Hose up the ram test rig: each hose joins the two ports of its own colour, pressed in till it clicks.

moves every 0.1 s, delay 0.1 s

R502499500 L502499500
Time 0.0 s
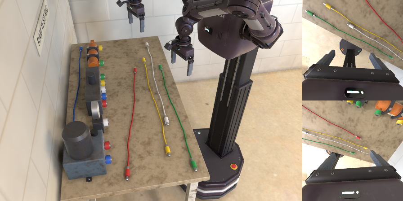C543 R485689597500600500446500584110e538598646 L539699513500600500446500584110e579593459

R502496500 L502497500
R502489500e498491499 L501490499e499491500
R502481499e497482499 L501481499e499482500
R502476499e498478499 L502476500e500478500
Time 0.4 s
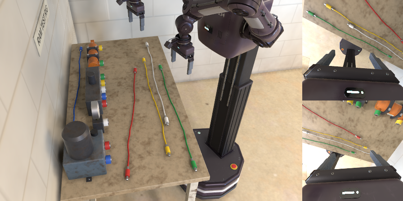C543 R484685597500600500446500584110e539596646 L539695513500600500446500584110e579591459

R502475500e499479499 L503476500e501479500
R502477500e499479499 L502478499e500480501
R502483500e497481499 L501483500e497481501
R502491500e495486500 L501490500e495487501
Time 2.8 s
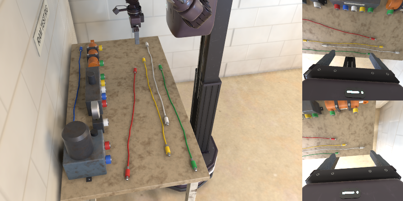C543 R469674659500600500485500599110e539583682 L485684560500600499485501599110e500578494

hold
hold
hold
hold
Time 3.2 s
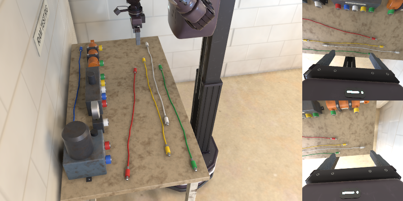C543 R469674658500600500485500599110e538583681 L486684559500600500485500599110e500578494

hold
hold
R497503497500500502460 L504500497503492493460
R489510499499500504460 L504502499507484485460
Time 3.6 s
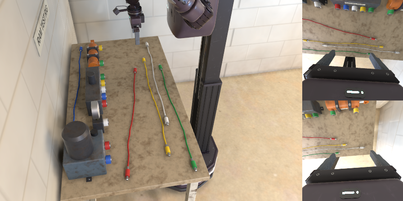C543 R469674659500600500484500599110e538583682 L486684560502600500483500599110e500578494

R482516499498500505460 L502503499509480479460
R478519499498501506500 L502502499510477475460
R477521499498501507500 L503501500511476474460
R478522498497501509460 L503500500511476473465
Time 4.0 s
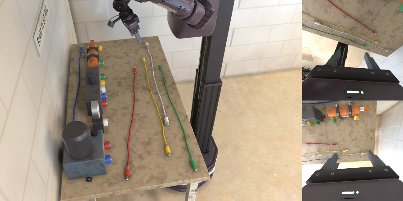C543 R460682658492600497485502599088e533587685 L486685560532593519452498587071e496589482

R479522497497502509460 L503499500511477473500
R478522496498502509473 L502498500512477473500
R477523496498502510500 L500497500512477472500
R477523495498502510500 L496497499513478472500
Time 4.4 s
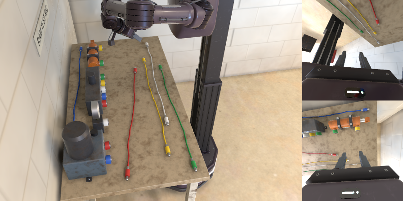C543 R449692657479598493487504599040e529596689 L487685560554568550425512565041e496607467

R478523495499502510500 L493497497513478473500
R478523495499502511500 L492497494513479472500
R479523494498503511500 L491498490512479472500
R479523492498503512500 L489500487512479471500
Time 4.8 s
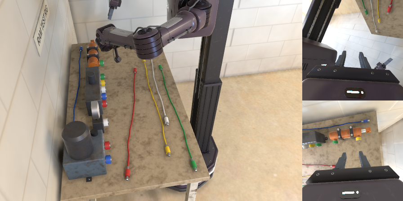C543 R438703655464593492490505599040e524605693 L483684559554531578417536543041e503628455

R481523490499503512500 L487503484511479471500
R481522490499504512500 L487505480511479470500
R481523489499504513500 L487508478511480469500
R482523487499505514500 L487510477510481469500
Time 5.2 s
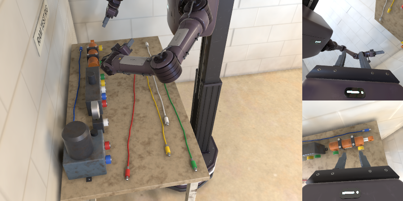C543 R428714651447585492494506600040e521618695 L476685551532496595430566526041e518647447

R482522486499507514500 L487511478510482469500
R482521485500509513500 L488513479511483468500
R481520486500512513500 L488513482513484468500
R480519486500514512500 L487512484515484468500
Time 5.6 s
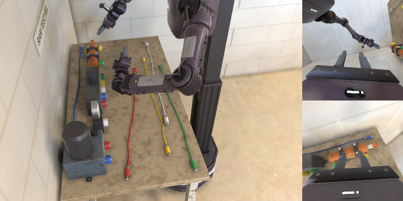C543 R420724645431572499505507600040e520638695 L470690542498473596462589524041e537661445

R480517487500518510500 L486511484517484469500
R482514487500521508500 L487511482518484470500
R488511484499523504500 L488512478519483471500
R496508482498523501500 L488512474520482472500
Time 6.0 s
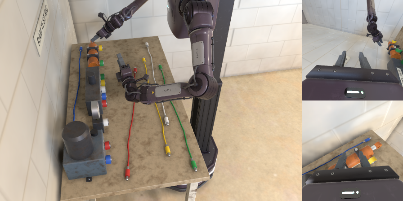C543 R411732640425563520533509594040e519664686 L463695533460460583497591542041e554673450

R507505481497523499500 L490514469520482472500e535512516
R518503481496522497500 L493516465521483473500
R527503485496519496500 L497517461522483474500
R533505490496517496500 L500518458523483474500
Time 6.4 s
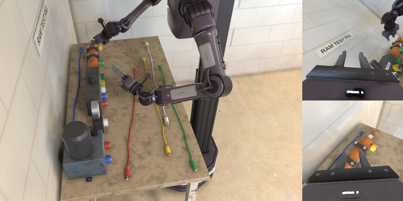C543 R416735632438567540563512577040e511677674 L459702518425464555516570569041e570678457

R535506494496514496500 L503519457524483475500
R535507496496511496500 L504521458524483475500
R535509498496510496500 L506522458525484476500
R535509498497509496500 L508522459526484477500
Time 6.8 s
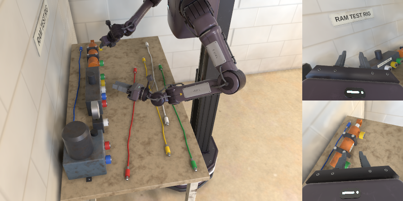C543 R431738629451573547578512562040e509678672 L460711498404484523516534593041e584676462

R534509499497508496500 L510523461527484478500
R534510500497508496500 L511523463527484479500
R534510500496508497500 L513524466527482480500
R534511500496507497500 L515525468526480481500e510493503
